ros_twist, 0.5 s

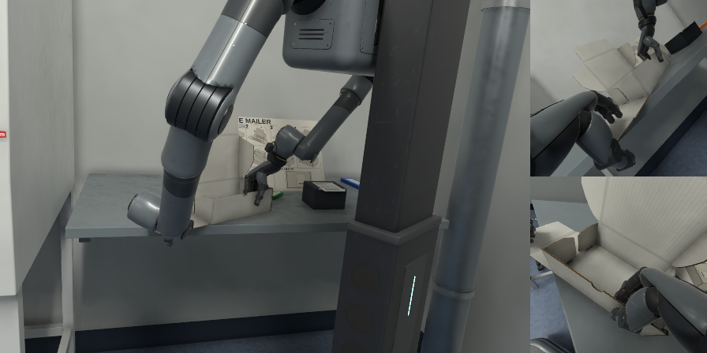R 401 -130 846, -22 24 -94, 97 5 -22, 0, tips 17 40 122, 24 54 122, 6 54 122, -13 53 120. L 420 164 812, 35 -39 -85, -57 64 -52, 62, tips 17 -8 124, 27 -85 124, 6 -86 124, -16 -86 121. Base. Camera -470 831 1224, 64 -74 -22, -74 -67 8

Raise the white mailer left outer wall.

right_twist: {linear: {x: 0.000, y: 0.000, z: 0.000}, angular: {x: 0.00, y: 0.00, z: 0.00}}
right_gripper: {position: 0.000}
right_thumb: {thumb_x: 0.000, thumb_y: 0.000, thumb_z: 0.000}
right_index: {index_x: 0.000, index_y: 0.000, index_z: 0.000}
right_middle: {middle_x: 0.000, middle_y: 0.000, middle_z: 0.000}
right_ring: {ring_x: 0.000, ring_y: 0.000, ring_z: 0.000}
left_twist: {linear: {x: 0.073, y: -0.017, z: 0.026}, angular: {x: -0.01, y: 0.00, z: -0.07}}
left_gripper: {position: 0.062}
left_thumb: {thumb_x: 0.000, thumb_y: 0.000, thumb_z: 0.000}
left_index: {index_x: 0.000, index_y: 0.000, index_z: 0.000}
left_middle: {middle_x: 0.000, middle_y: 0.000, middle_z: 0.000}
left_ring: {ring_x: 0.000, ring_y: 0.000, ring_z: 0.000}
cmd_vel: {linear: {x: 0.000, y: 0.000}, angular: {z: 0.000}}
